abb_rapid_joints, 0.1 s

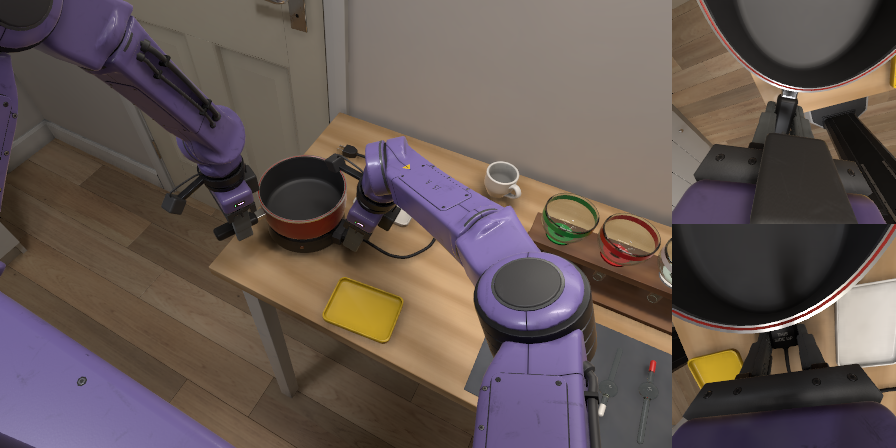R joints 86 -5 65 50 96 67 -62, 561 96 33, -1 25 -97, 100 3 0, 37. L joints 140 3 -2 115 5 -29 -23, 447 267 85, 0 0 -100, -48 -88 0, 25. Torso joints 727. Camera 108 -144 741, 51 32 -80, 50 -87 -3
T_ROB_R: MoveAbsJ [86.1,-5.4,64.6,49.9,96.2,67.4,-61.6], vmax, fine, tool0;
T_ROB_R: g_MoveTo 36.8;
T_ROB_L: MoveAbsJ [139.9,2.8,-2.0,114.9,5.1,-28.8,-22.5], vmax, fine, tool0;
T_ROB_L: g_MoveTo 24.7;
Set_torso [727.3];

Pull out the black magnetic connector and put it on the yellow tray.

T_ROB_R: MoveAbsJ [86.6,-3.6,64.5,52.2,96.0,66.8,-61.0], vmax, fine, tool0;
T_ROB_R: g_MoveTo 0.4;
T_ROB_L: MoveAbsJ [139.9,3.1,-2.0,115.0,4.9,-28.5,-22.8], vmax, fine, tool0;
T_ROB_L: g_MoveTo 0.0;
